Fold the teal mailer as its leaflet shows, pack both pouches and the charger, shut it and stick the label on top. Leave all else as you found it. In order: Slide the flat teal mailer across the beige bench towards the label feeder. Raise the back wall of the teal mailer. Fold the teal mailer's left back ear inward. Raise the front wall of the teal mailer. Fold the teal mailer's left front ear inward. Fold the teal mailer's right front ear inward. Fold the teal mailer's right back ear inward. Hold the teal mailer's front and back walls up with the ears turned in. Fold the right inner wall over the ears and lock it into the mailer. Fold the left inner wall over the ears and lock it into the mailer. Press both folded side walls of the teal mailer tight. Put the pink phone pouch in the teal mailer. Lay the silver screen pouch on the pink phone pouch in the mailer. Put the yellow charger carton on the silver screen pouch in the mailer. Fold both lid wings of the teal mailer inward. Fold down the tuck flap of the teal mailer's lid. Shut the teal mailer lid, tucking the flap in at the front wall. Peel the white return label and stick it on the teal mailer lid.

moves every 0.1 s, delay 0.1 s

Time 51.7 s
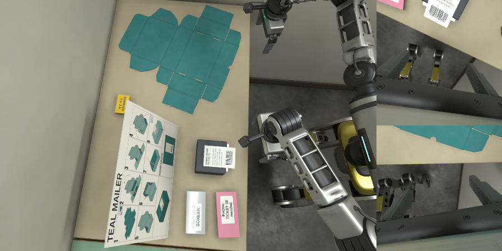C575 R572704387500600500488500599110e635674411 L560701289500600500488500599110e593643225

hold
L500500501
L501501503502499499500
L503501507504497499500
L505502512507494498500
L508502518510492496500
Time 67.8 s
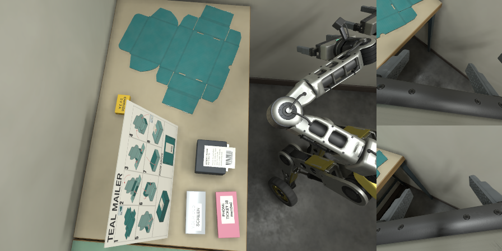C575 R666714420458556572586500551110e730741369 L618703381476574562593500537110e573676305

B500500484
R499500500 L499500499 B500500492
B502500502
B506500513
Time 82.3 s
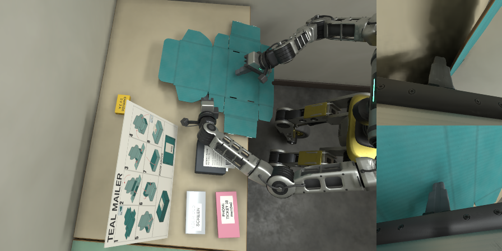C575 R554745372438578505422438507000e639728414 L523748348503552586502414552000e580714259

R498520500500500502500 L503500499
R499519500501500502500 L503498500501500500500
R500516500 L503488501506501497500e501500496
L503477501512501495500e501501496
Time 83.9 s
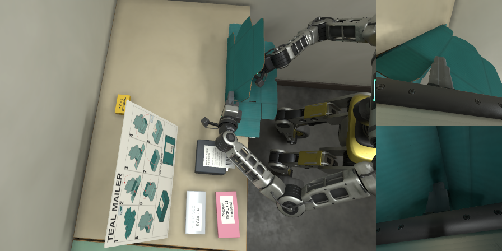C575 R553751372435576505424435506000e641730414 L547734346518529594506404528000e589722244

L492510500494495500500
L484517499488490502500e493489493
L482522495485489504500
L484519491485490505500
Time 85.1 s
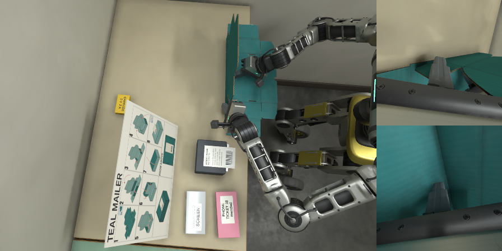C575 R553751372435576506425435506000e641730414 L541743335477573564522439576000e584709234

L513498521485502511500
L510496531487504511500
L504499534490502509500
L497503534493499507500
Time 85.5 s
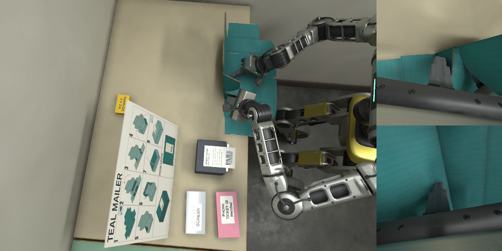C575 R553751373435575507425434506000e641730414 L546742344468578554532456584000e580709243

L493508533495498506500
R502506498 L492508525496498505500
R504501498498499493500 L504496501496499504500
R506496499498500487500 L520482477496499502500e497490483
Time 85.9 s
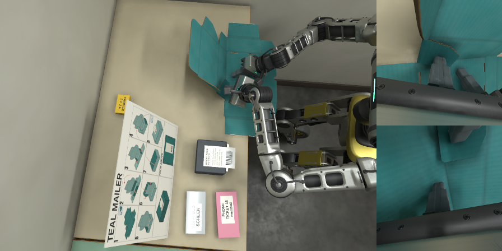C575 R553751373436576506424435507000e641730414 L544744355461579547533465588000e577710258

R507496501499500482500 L531477468495499501500
R506498502498499480500 L537481472494499502500
R506500503498500479500 L543491483493499502500
R507499502498500478500 L549501493492500502500
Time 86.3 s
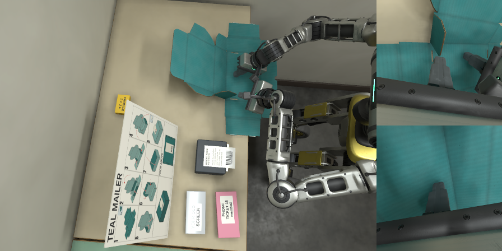C575 R555750373459591503409459508000e633726412 L558735343457581540533473591000e576706251

R507500502498499478500 L553505499491500502500e499506526
R506502502499500480500e479482496 L553505501491500502500e499505534
R504509501499500484500e484482501 L551505503491500502500e500506540
R501514501499500489500e490488502 L550508507492500502500e499497547
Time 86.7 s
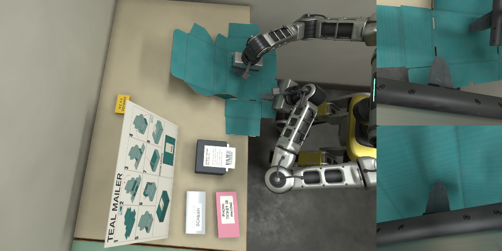C575 R558751374489599501401489508000e623720409 L581737342454584529533486593000e576708261

R500511501e496495501 L544511519493500501500e498485554
R500508501500500499500 L536515530493500500500e502479559
L530518536494500500500e507478558
L525521535496500499500e512480551
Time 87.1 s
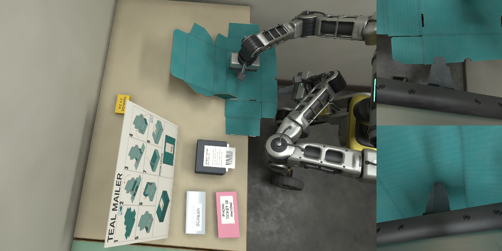C575 R558753374496600500400496508000e620716410 L601744354452586519533498594000e578701291

L514529524497498499500e512495531
L503535513499497499500e510509512
L492535507500498499500e505513499
L486528505e501510494
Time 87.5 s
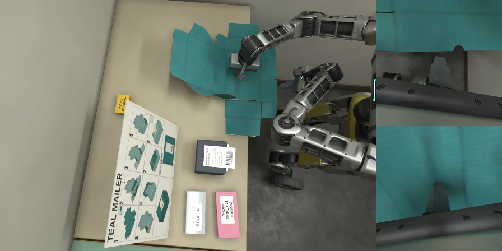C575 R558753374496600500400496508000e620716410 L604756361452586515530500595000e582701299

L487505503e496499494
L490482502e493489497
L491472502
L488471501
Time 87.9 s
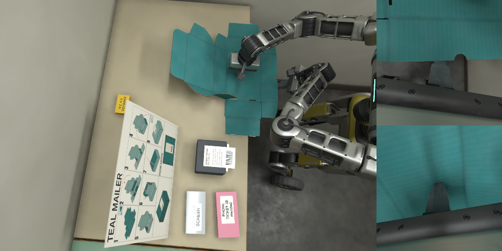C575 R558753374496600500400496508000e620717410 L600755362453587515530500595000e581701298

L482472501
L477475502500500501500
L472481503501500504500
L468487503502500507500
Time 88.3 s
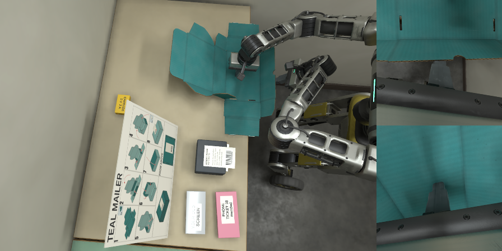C575 R558753374496600500400496508000e620717410 L593744363452586515531500595000e578695296

L466495502503500509500e493489490
L466502502503499510500e495492492
L477502501
hold
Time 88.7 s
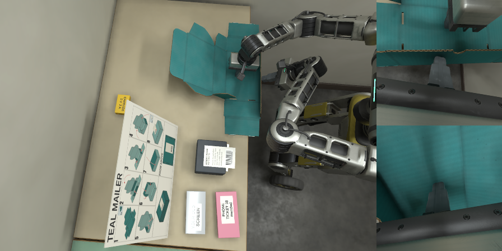C575 R558753374495600500400495508000e620716410 L580742364442579518530500595000e575691292

L496501500500500501500
hold
hold
L509499491501500502500
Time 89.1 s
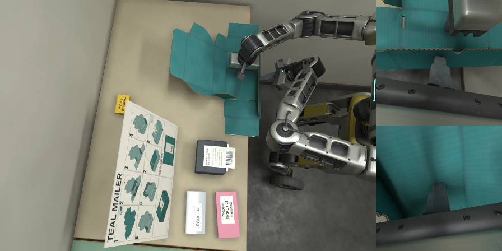C575 R558753374495600500400495508000e620716410 L579742364441579519530500595000e575691292

L519498480501500503500
L518503472500500503500
L513507469500500502500
L509509468500501501500e495503482
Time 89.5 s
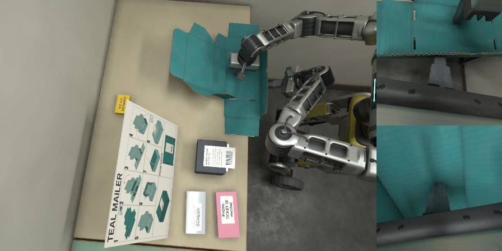C575 R558753374496600500400496508000e620716410 L587743353438576520531500595000e574693287

L507509468500502501500e494501479
L502507468500505501500e493498473
L496505469500507501500e491493465
L487502473500511501500e491485457
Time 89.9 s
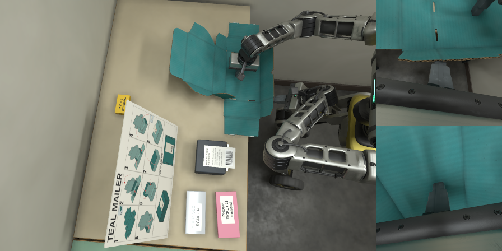C575 R558753374496600500400496508000e620716410 L588746340438575524536500593000e572693279

L481499480500514500500e493479452
L477496492501514497500e496475454
L475494505502514494500e500474462
L478493518503512491500
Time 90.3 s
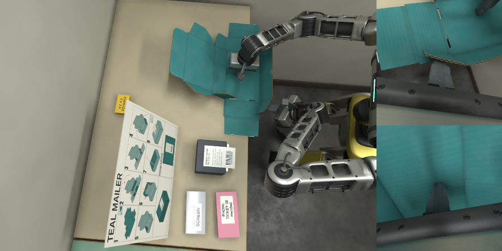C575 R558753374496600500400496508000e620717410 L580745334447576537554498584000e569684260

L484493527504508488500
L494495533503505487500
L502498534502502487500
L509502531502500489500
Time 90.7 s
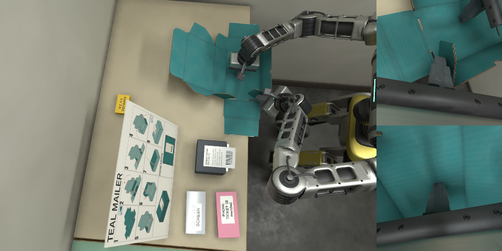C575 R558753374496600500400496508000e620716410 L575743346465582545562484577000e569678255

R502505503 L511505525500499492500e498502523
R505489514501500503500e507491519 L497501512490501497500
R508471527501500507500e513477536 L480494500480505502500
R509459531500500510500e517473539 L476493500479511503500
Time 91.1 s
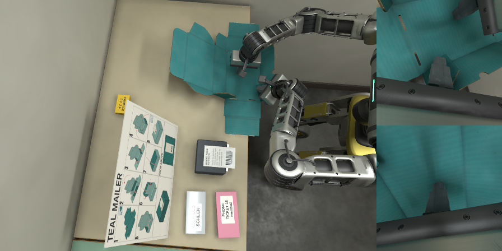C575 R559749378493600501401493508000e621715413 L575743354473589537561486578000e568676266

R511459530500502510500e520474536 L479498506483516502500
R517467528496509509500e530479535 L483502511486520500500
R525478525491516509500e541489532 L487504515489522499500
R529490521488521508500 L489506516490523498500
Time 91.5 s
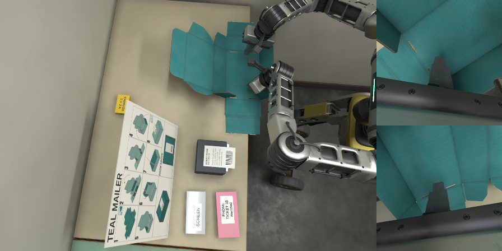C575 R566733391478597498404478518000e631704429 L567742357478595520579505561000e569669276

R530497517487523507500 L488506516490524498500
R529500515487524506500 L487505516490524498500
R530500516486524506500 L488505516490524498500
R530500516486523507500 L488505515491524498500
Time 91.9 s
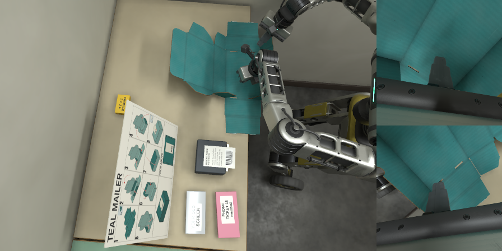C575 R581731399463592489423476559000e661700442 L561745365489599510597508523000e572673290

R529500516486523507500 L488506515491523498500
R500500500500500500500 L500500500500500500500
R501502499
hold
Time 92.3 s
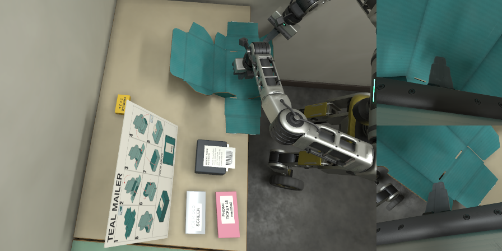C575 R584731400459591487428477566000e667696444 L560745367491599507599508513000e574675295

R501501499499500500500
L500500500
hold
Re500507498
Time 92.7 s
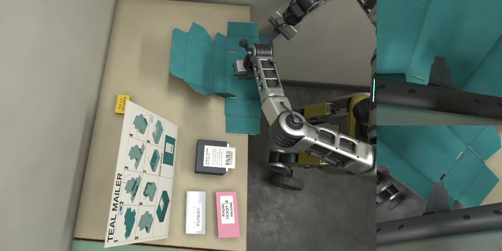C575 R584731400459590486428478566000e667696444 L560745367491599508599508514000e574675293

Re499518494
Re497526490
Re496530487
Re494532484
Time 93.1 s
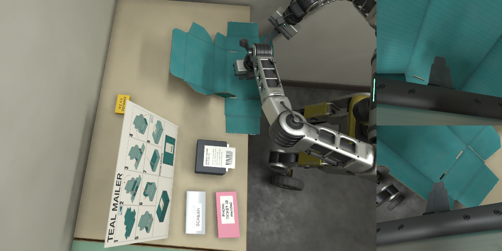C575 R584731400459590486428478566000e667703441 L560745367491599508599508514000e574675293

Re493532482
Re492532479
Re490531477
Re489530475
